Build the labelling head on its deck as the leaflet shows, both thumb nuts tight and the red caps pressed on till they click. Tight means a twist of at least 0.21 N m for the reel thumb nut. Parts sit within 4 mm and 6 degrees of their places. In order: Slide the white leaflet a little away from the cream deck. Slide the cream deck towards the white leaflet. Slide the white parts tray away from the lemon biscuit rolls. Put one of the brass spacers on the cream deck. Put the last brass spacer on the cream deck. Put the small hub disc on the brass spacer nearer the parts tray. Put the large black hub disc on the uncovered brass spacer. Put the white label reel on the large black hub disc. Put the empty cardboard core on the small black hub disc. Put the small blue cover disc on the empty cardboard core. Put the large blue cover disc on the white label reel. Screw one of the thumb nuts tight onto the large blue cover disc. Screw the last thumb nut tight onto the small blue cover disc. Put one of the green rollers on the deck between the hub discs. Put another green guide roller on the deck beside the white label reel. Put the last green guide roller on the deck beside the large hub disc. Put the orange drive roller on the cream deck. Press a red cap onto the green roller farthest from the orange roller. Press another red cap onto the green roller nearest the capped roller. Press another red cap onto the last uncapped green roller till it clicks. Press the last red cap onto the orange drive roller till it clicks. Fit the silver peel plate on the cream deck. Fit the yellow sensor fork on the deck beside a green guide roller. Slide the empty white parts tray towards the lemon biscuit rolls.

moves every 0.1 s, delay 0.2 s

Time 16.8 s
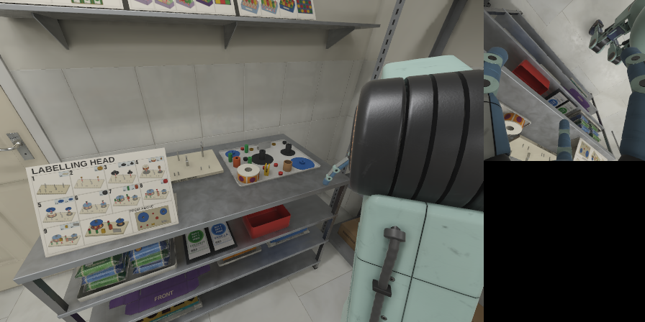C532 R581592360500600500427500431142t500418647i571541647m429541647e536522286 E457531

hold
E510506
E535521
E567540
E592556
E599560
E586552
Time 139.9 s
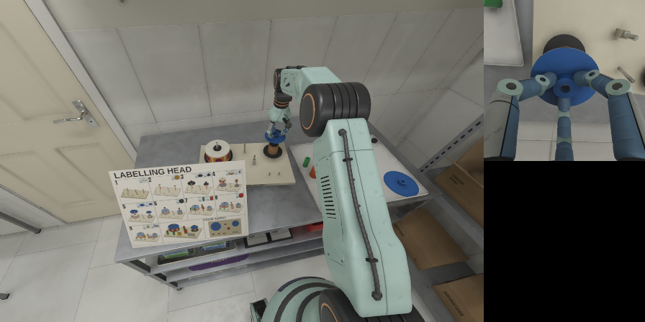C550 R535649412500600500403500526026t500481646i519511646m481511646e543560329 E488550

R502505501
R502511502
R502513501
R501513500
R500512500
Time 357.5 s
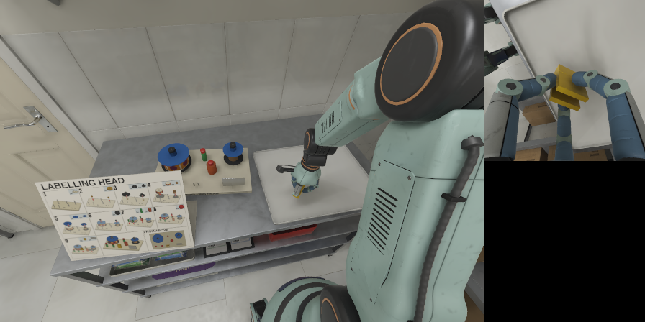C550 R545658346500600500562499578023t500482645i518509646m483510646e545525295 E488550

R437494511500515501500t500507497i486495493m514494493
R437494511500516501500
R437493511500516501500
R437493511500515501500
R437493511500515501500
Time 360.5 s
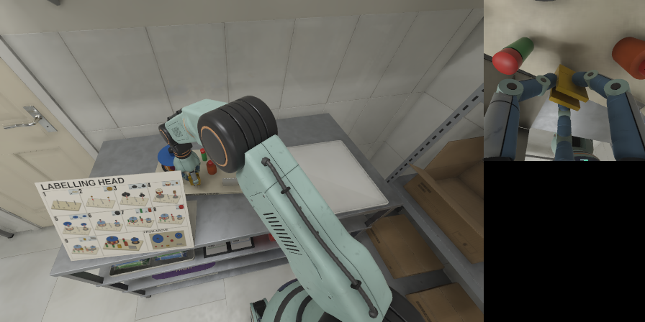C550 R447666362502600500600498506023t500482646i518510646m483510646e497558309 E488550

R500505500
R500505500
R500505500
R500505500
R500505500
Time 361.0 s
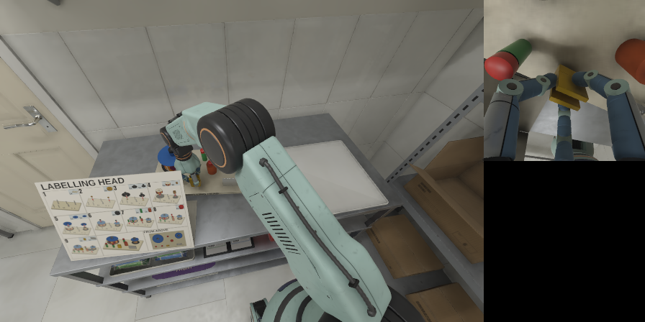C550 R447669362502600500600498506023t500482646i518510646m483510646e496559310 E488550

R500504500
hold
Ri484496493m516496493
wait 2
Rt500503499i492498497m508498497
Rt500499500i500499500m500499500
Rt500498500i502501500m498501500
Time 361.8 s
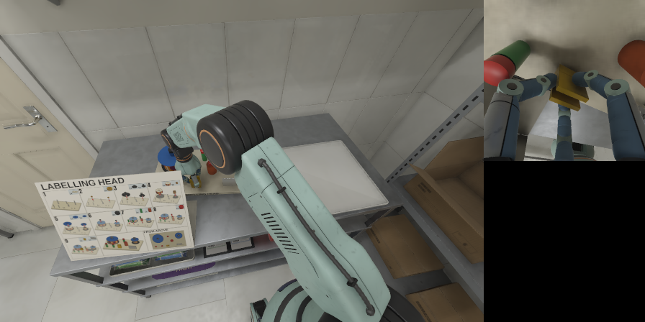C550 R447671362502600500600498506023t500482646i517510646m483510646e496560310 E488550

Rt500496500i503502500m497502500
R500501500t500493500i505504499m495504499
Rt500493501i505504500m495503500
Ri503502501m497502500
Rt500495501
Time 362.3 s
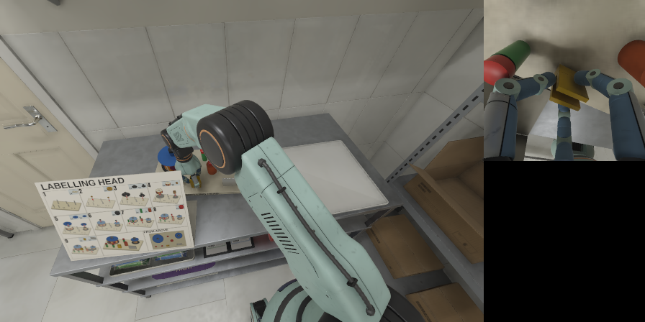C550 R447671362502600500600498506033t500477646i522512646m478513646e496560310 E488550

hold
hold
R499486500t500496500
R502472499t500491500i505503499m495503500
R516466495500495499500t500482500i515509500m485509500
R532469491500489499500t500477500i521512500m478512500
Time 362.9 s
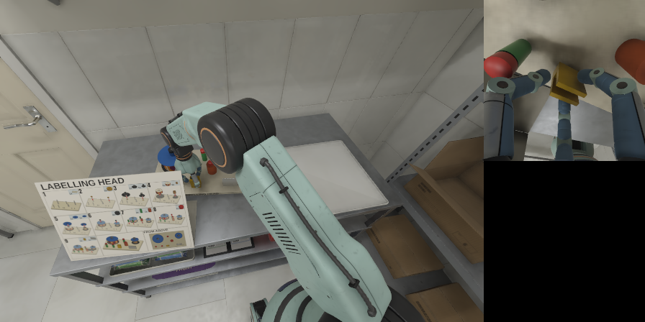C550 R448665362502600500600498507042t500469647i525514647m476514646e498557308 E488550

R547483486500484500500t500483500
R556498483499481500500
R561504482499480500500
R561504482499479500500
R562504481499479500500
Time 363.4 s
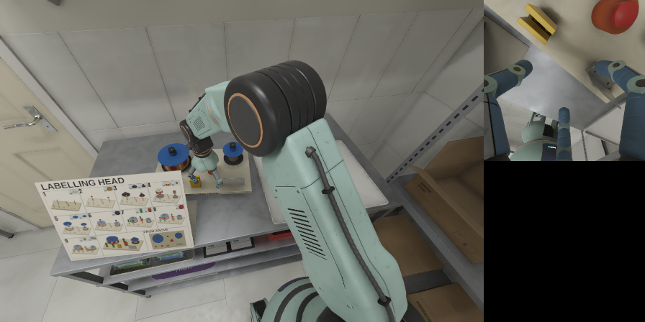C550 R473658355501600500593498536089t500447647i545526647m455526647e513539302 E488550

R561505481499480500500
R560505482499480499500
R560504482500479499500
R561504482500479500500
R561504482499480500500
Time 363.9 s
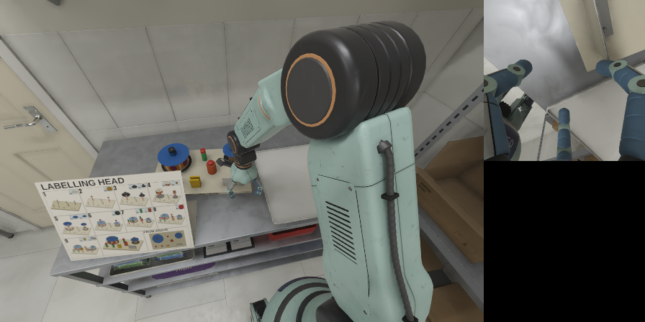C550 R507661345501600500572499569089t500447647i545526647m454526646e529528297 E488550

R561505482499480499500
R561505482500479499500
R561505482500479499500
R561504482500480499500
R562504482500480500500
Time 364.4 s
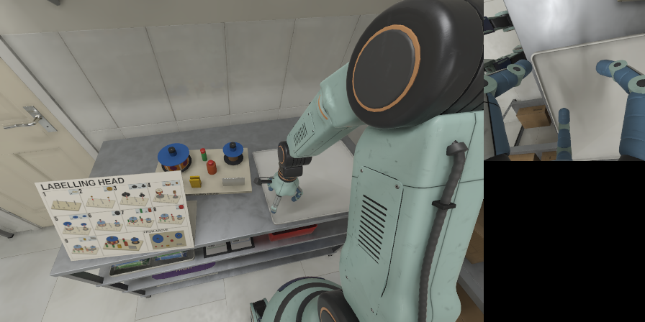C550 R540663335500600500541500591089t500447647i545526647m454526646e544524294 E488550

R562505482499479499500
R562505482499479499500
R561505482500479499500
R560506483500479499500
R557510484500480499500
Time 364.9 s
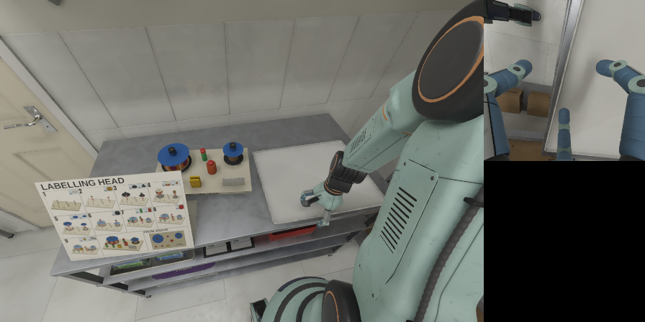C550 R574665325498600500503500600090t500447647i545526647m454526646e561523292 E488550

R542521489500486499500
R523530494499494499500
R510532498499498499500
R503527501
R499519505
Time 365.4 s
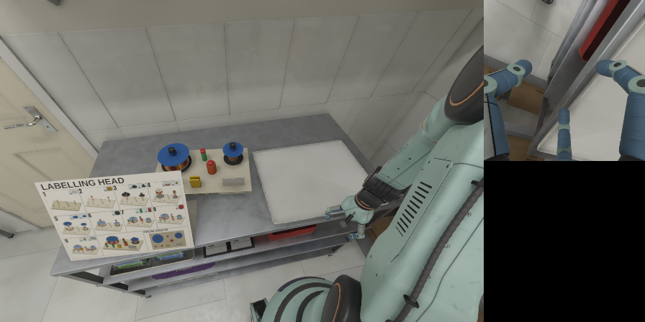C550 R592677320498600500481500598090t500447647i545526647m454526646e576532299 E488550

R498513509
R498506512
R498502513
R498500508m500501500
hold
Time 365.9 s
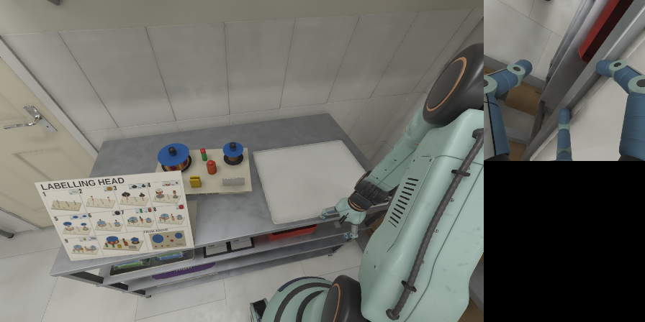C550 R591683325499600500481500598089t500447647i545525647m454525646e577537306 E488550

Ri501502500
hold
R500500503
R498500511i501503499m500502500
R496500520
R495500528m500502501
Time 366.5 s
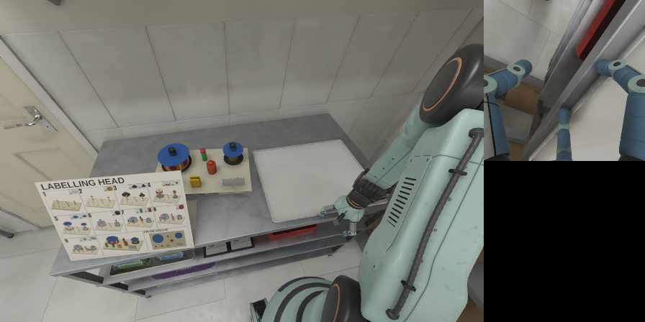C550 R591683328499600500481500598089t500447647i546525647m454526646e576537306 E488550

R494500532
R494501532m500502500
R494501531m500502500
R495500529i500502501
R496500526
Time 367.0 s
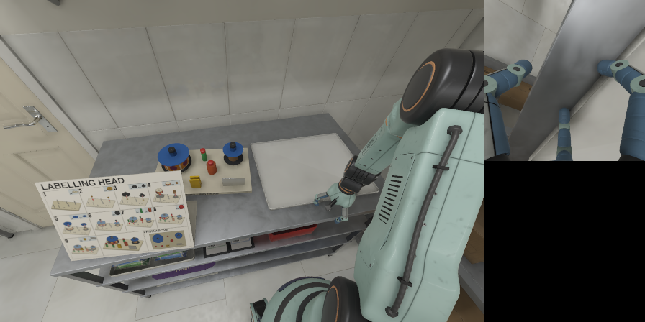C550 R588683342499600500481500598090t500447647i546527646m454526647e572541312 E488550

R496500522i500501501
R496501518
R497501515
R498500512
R499500507i499500500
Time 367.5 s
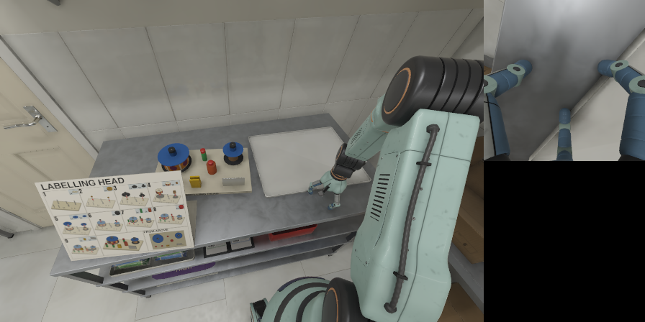C550 R585683354499600500482500598091t500447647i546527647m454527647e570544316 E488550

hold
Rm499501499
hold
R500498500i500499500
R501487497
R501474495
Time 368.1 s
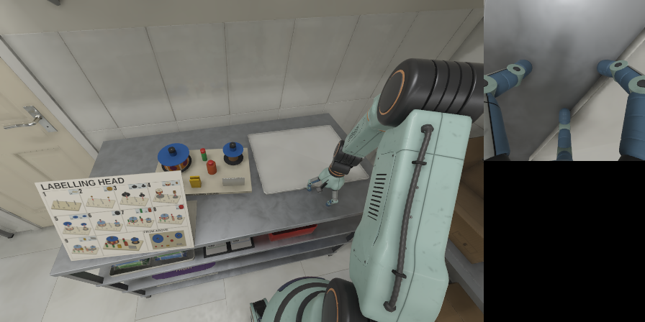C550 R585683357499600500482500598090t500447647i546527647m454527646e570545316 E488550

R501461496m500499501
R500451498
R500447499
R499447497m501499500
R495452486
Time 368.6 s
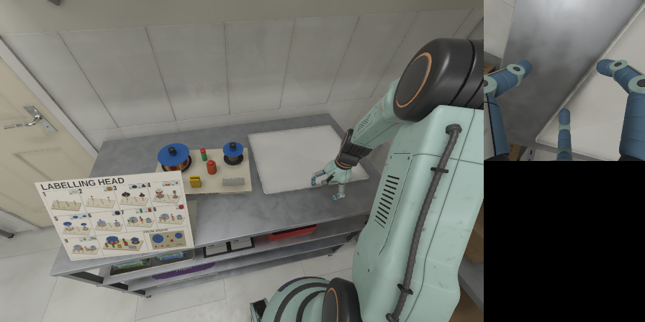C550 R585661355499600500481500598091t500447647i546527647m453527647e566531303 E488550

R491461474
R488473467
R488483467
R490489473
R493492480
